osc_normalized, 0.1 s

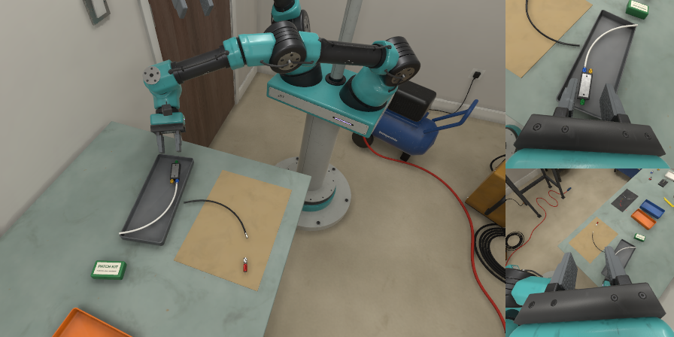R 628 -145 478, 42 67 -61, 89 -44 13, 47. L 731 -228 81, 62 51 -60, 63 -77 -1, 39. Camera 1128 330 773, -53 -34 -78, -55 83 0

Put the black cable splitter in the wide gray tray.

[0.000, 0.000, 0.000, 0.000, 0.000, 0.000, -0.01, -0.057, -0.047, 0.091, 0.000, 0.000, 0.000, 0.17]
